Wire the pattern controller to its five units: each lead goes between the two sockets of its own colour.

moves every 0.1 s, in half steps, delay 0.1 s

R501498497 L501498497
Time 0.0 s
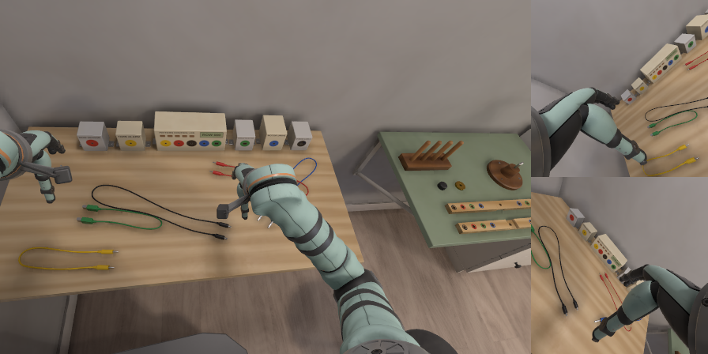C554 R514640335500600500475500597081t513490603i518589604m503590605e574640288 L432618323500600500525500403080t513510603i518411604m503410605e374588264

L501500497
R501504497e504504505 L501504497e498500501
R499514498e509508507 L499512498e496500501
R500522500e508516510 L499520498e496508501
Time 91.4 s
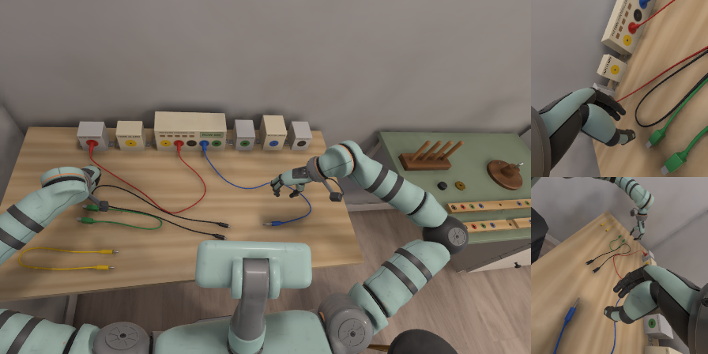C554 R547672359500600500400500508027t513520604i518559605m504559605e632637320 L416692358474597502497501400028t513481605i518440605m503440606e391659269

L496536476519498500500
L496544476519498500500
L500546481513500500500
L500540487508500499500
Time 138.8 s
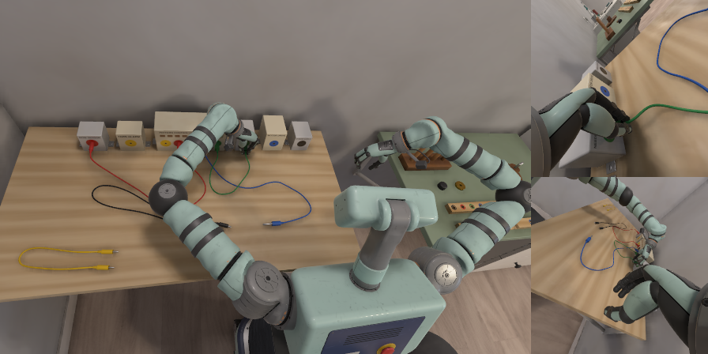C554 R613672393499600500400499508027t513520604i518559605m504559605e698637354 L521701416500600500409500459007t513471605i518457606m503445605e472664341

Lt502477491i498515493m500508498
L500496500
hold
L499498504
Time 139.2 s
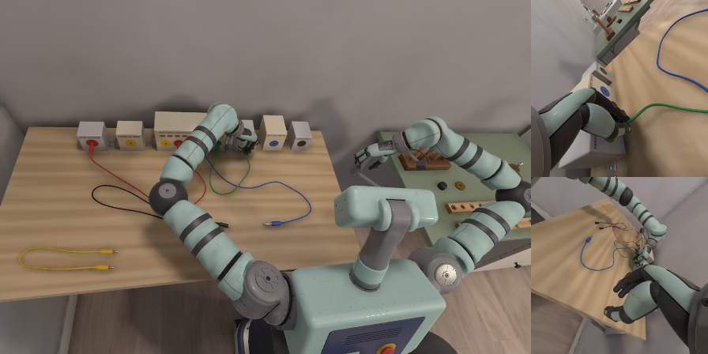C554 R613672393499600500400499508027t513520604i518559605m504559605e698637354 L521701416500600500409500460004t512470605i518458605m503447605e473664341

L497498510
L496498512
L495498517
L494498519
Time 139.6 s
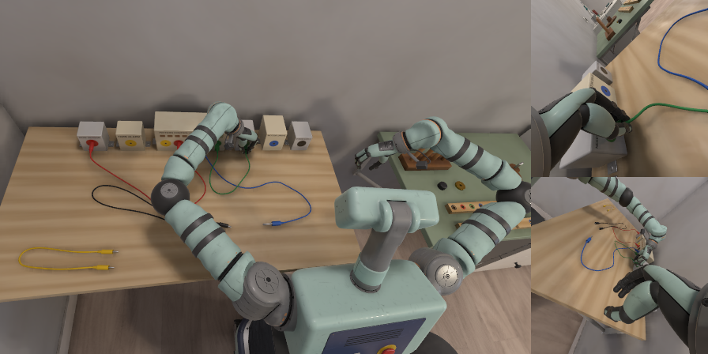C554 R613672392499600500400499508027t513520604i518559605m504559605e698637354 L521701417500600499408500460005t514470605i518458606m503448605e473665342

L494498519
L495498517
L493498515
hold
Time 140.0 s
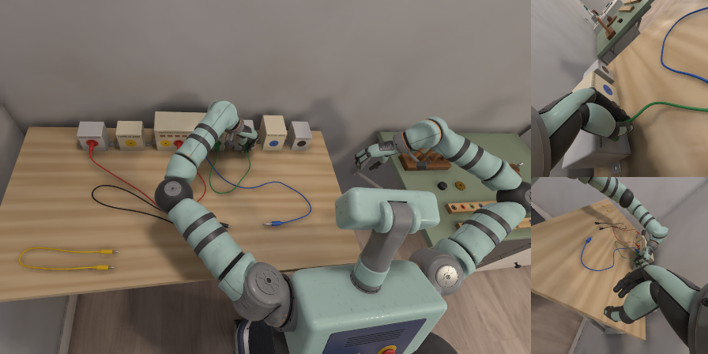C554 R614672392499600500400499508027t513520604i518559605m504559605e698637354 L521701418500600499408500460005t517470605i519457606m503448605e475665344

hold
L495498504i497515493
L497498492t498485494i498508496m500504498
L498496488t497499498i499495500m500498499
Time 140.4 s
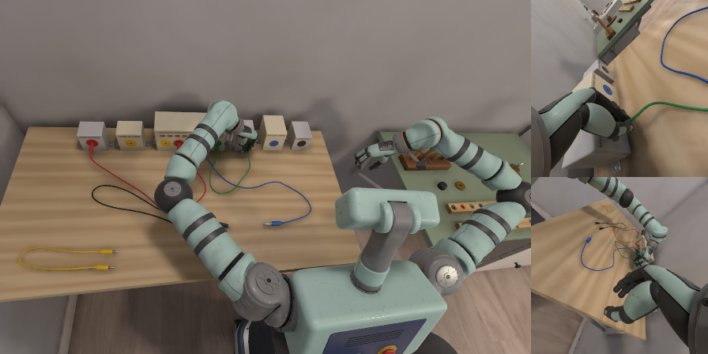C554 R614672393499600500400499508027t513520604i518559605m504559605e698637354 L521701418500600499408500460005t516470605i519457606m503448605e475665344

L500490487t497509500i499486500m500495500
L500472489t498511500i500484500m501495500
L502450493t498511500i499487499m501496500
L508438499t499505500i500495499m500498500e515470512
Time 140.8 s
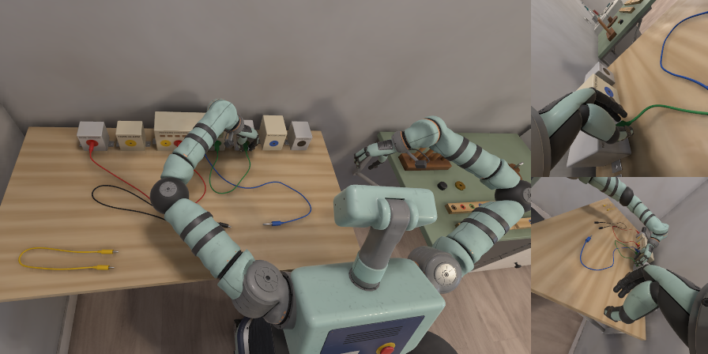C554 R613672393500600500400500508027t513520604i518559605m504559605e698637354 L521698417500600500409500460022t513477604i518443606m503442605e473664342

L514434503t500501500
L512444504i500501500
L510456503
L506474500
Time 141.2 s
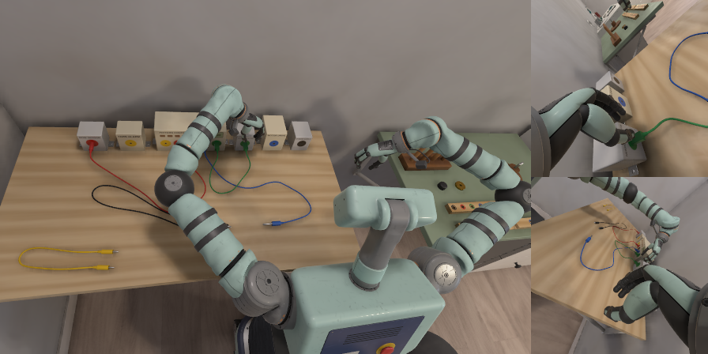C554 R613672393499600500400499508027t513520604i518559605m504559605e698637354 L523685418500600500409500459026t512480604i518441605m503441605e476657343

L504488499
hold
hold
R490502489500492500500 L498490484500496500500
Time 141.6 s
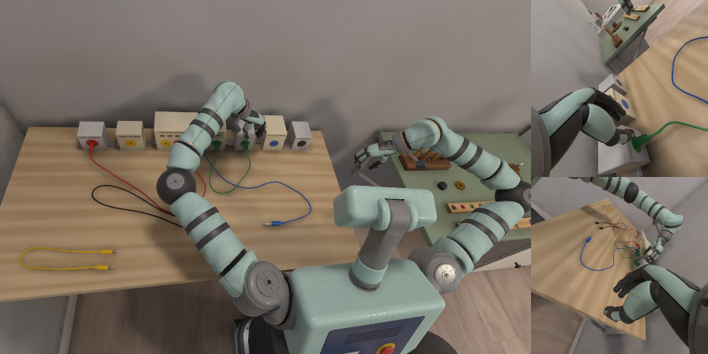C554 R613672393499600500400499508027t513520604i518559605m504559605e698637354 L524683418500600500409500459026t513480604i518441605m503441605e477656344

R476506481500482500500 L494482466500488500500
R461510469500468500500 L490474444500480500500
R449514459500454500500 L488466426500472500500
R444516456500448500500 L485464418500466500500
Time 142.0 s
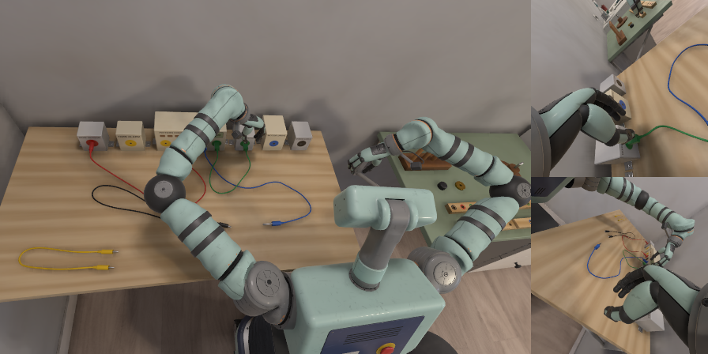C554 R607674388500600500401500489027t513520604i518559605m504559605e695637357 L522679409500600500414500449026t513480604i518441605m503441605e472654337

R446518458500446500500e444496546 L485464416500464500500
R447518460500444500500e438496546 L485464418500464500500
R449516459500444500500 L488464419499464498500
R450514461499444503500 L488462419499464498500
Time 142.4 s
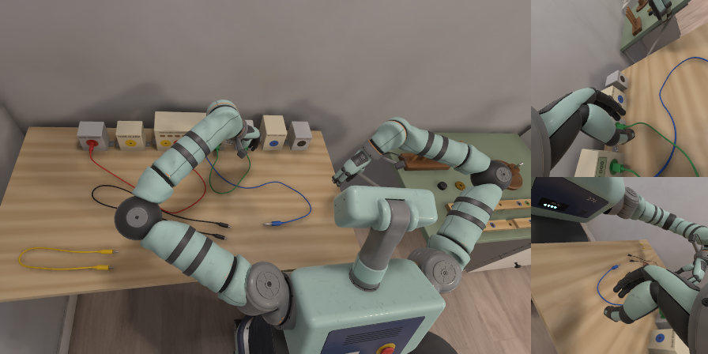C554 R594679379500600500414500448027t513520604i518559605m504559605e683636367 L519672391500600501431501427026t513480604i518441605m503441605e463648318

R450516463498444501500 L489464421498464501500
R450516463500446500500 L489466428498468501500
R452516460501446502500 L490470436497476499500
R452516460501444502500 L493478451497486499500
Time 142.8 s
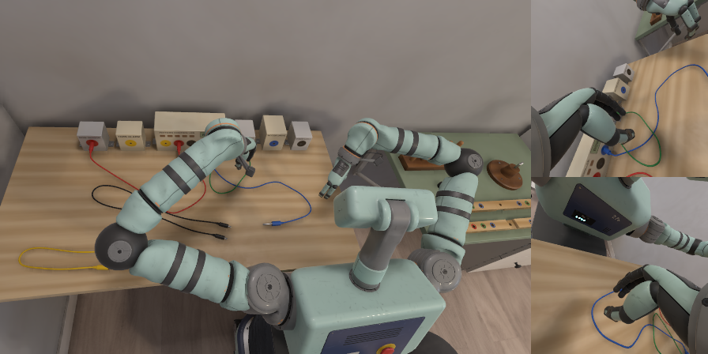C554 R583683371500600499444500417027t513520604i518559605m504559605e667637376 L516665375500600501452501412026t513480604i518441605m503441605e460645302

R450518463500446500500 L496484472498494501500
R450518461500446500500 L500490487
R449518459501446502500 L502496495500500500500
R448518457501446502500
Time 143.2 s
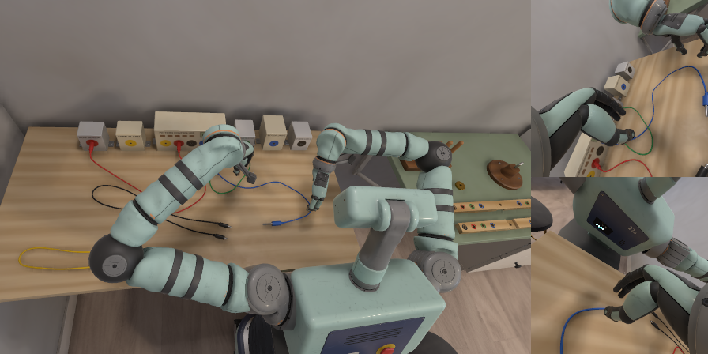C554 R571687362501600499484499401027t513520604i518559605m504559605e646639381 L515662370500600500456500410026t513480604i518441605m503441605e460645297

R451518458501452502500
R461514467501468502500
R473510478503484501500
R489504487
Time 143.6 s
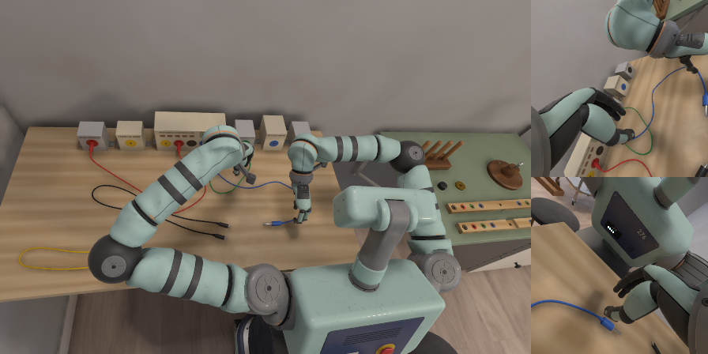C554 R560692355500600500515500401027t513520604i518559605m504559605e627641379 L514663369500600500456500410026t513480604i518441605m503441605e460645296

hold
hold
hold
B500501500
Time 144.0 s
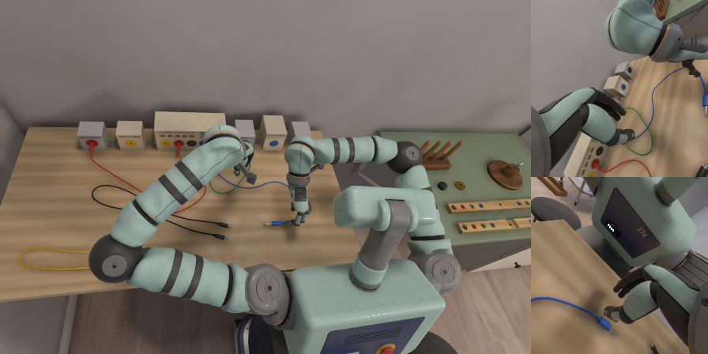C554 R560692354500600500516500401027t513520604i518559605m504559605e625641379 L515662369500600500456500410026t513480604i518441605m503441605e460645297

B502508500
B505519500
B506524500
R491500499499500498500 B504517500
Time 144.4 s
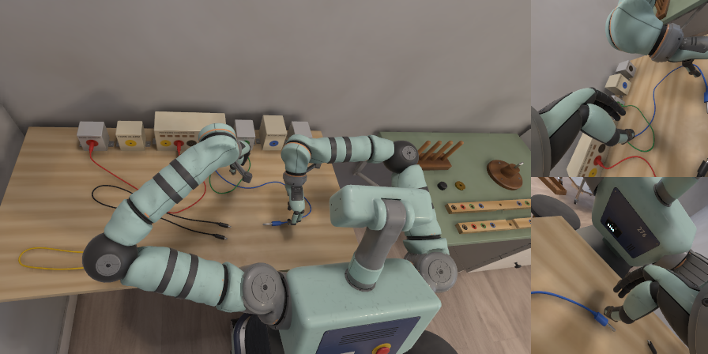C554 R555692354499600500515500401027t513520604i518559605m504559605e621641379 L510662370499600500456500410026t513480604i518441605m503441605e455645297

hold
hold
hold
hold
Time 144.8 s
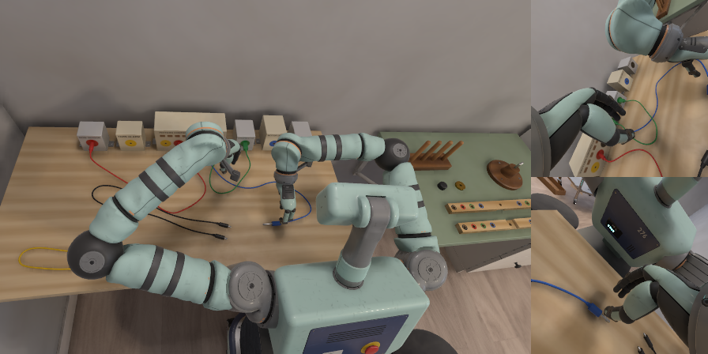C554 R552692354500600500515500401027t513520604i518559605m504559605e617641380 L507662370500600501456500410026t513480604i518441605m503441605e451645298

hold
hold
hold
hold
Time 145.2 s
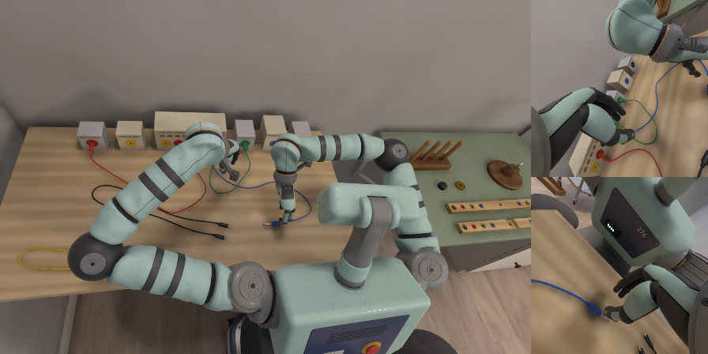C554 R551692354500600500516500401027t513520604i518559605m504559605e616641379 L506663370500600500456500410026t513480604i518441605m503441605e451645297

hold
hold
R499512498
R499526496500498500500
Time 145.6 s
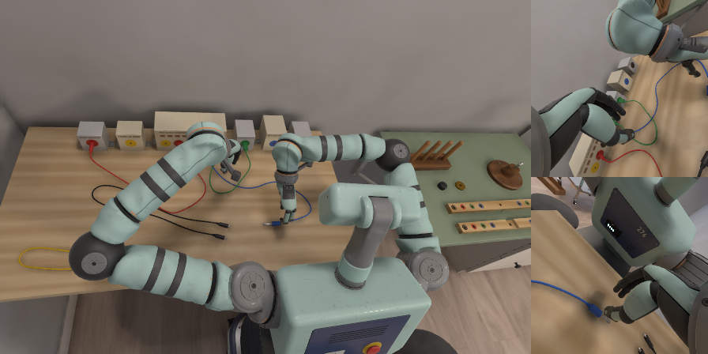C554 R551692354500600500515500401027t513520604i518559605m504559605e616641379 L506662370500600500456500410026t513480604i518441605m503441605e451645297

R499538496
R499546498501498502500
R501546497
R501542497500498500500
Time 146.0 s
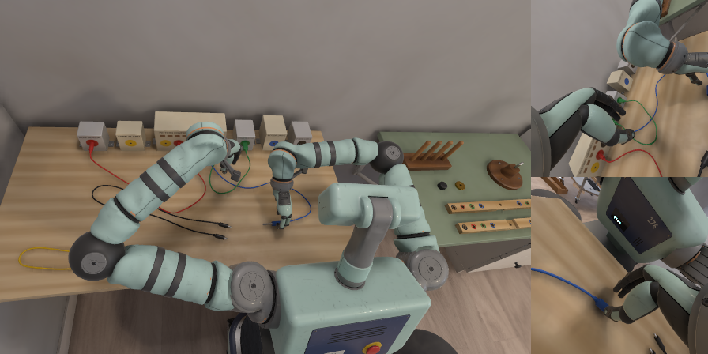C554 R550702354500600500517500401027t513520604i518559605m504559605e615646381 L506663370500600500456500410026t513480604i518441605m503441605e451645297

R501532497
R501522497
R501514497
R502506499
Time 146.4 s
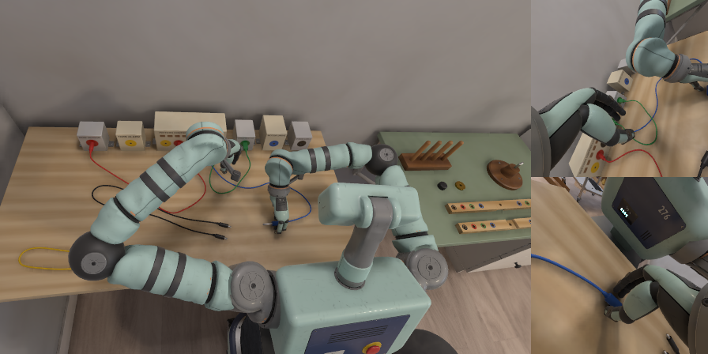C554 R550709354500600500518500402027t513520604i518559605m504559605e613650382 L506662370500600500456500410026t513480604i518441605m503441605e451645297

R504500499
Rt500501500i500501500
Rt501506499i500497500m500498500
Rt501511498i500494499m500497499
Rt502516496i500491498m500495499
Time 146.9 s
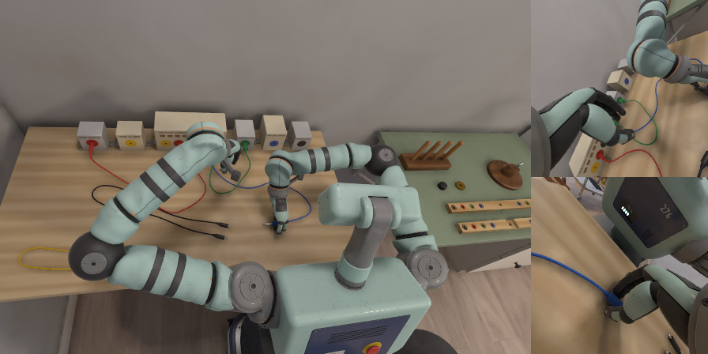C554 R550710354500600500518500402023t513522604i518558605m504558605e613651382 L506663370500600500456500410026t513480604i518441605m503441605e451645297

Rt502518495i499489497m500493498
Rt501514495i499491497m500494498
Ri499490497m500494498
Rt501513495i500489497m500494498
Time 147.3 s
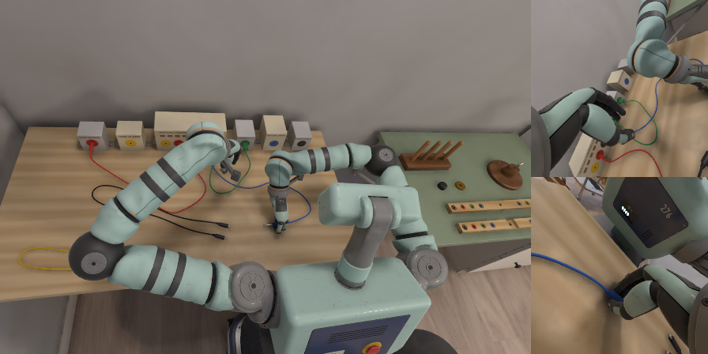C554 R550710354500600500518500402010t514531602i517553604m503554604e613651382 L506663370500600500456500410026t513480604i518441605m503441605e451645297

hold
Rt501514495i500489497m500493499
Ri500489496m500493498
hold
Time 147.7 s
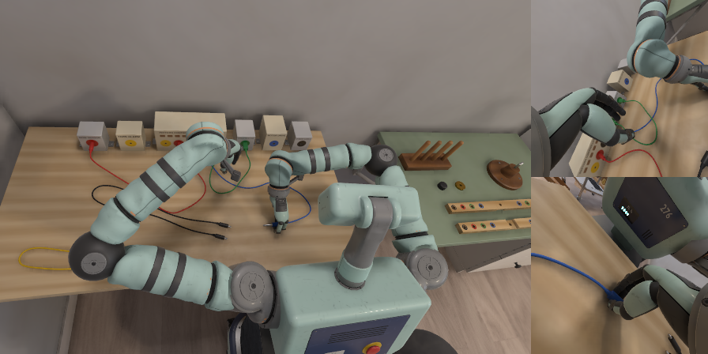C554 R550710354500600500518500402010t514531603i517553604m503553605e613651382 L506662370500600500456500410026t513480604i518441605m503441605e451645297

Rt501516494i500488496
hold
hold
hold
hold
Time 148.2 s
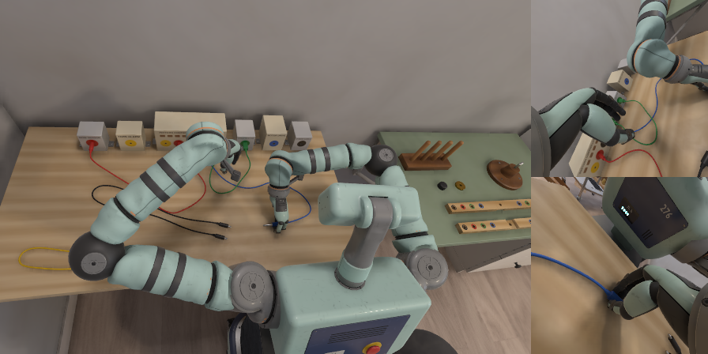C554 R550710354500600500518500402010t514530603i518552604m503553605e613651382 L506662370500600500456500410026t513480604i518441605m503441605e451645297

hold
hold
R500500500
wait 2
R502490499
R501478504
R502460512501510502500
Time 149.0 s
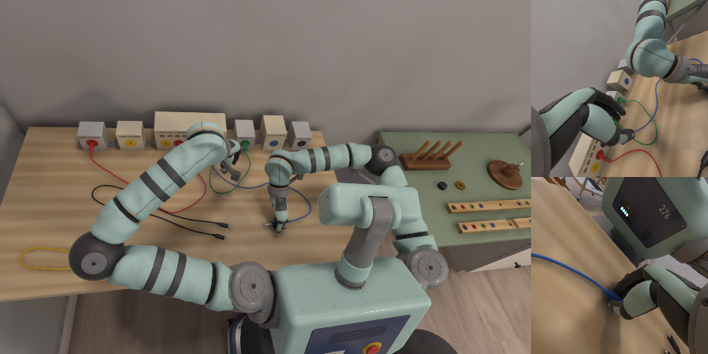C554 R550709355500600500518500402010t513530603i518552604m503553605e613651382 L506663370500600500456500410026t513480604i518441605m503441605e451645297

R503446520500520500500
R503446531500534500500
R502450542500546500500
R503460550500552500500
